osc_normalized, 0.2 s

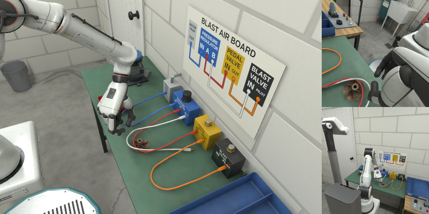R 511 -7 95, 17 -19 -97, -86 -50 -5, 4, tips 24 48 154, 25 85 157, 9 62 103, -14 57 92, -30 56 83. Base. Camera 353 -635 796, 33 66 -67, 90 -44 1

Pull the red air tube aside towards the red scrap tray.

[-0.002, 0.060, -0.062, 0.005, 0.038, -0.205, 0.95, 0.000, 0.000, 0.000, 0.000, 0.000, 0.000, 0.001, -0.002, 0.015, -0.003, 0.001, 0.013, 0.000, 0.000, 0.010, 0.000, 0.000, 0.000]
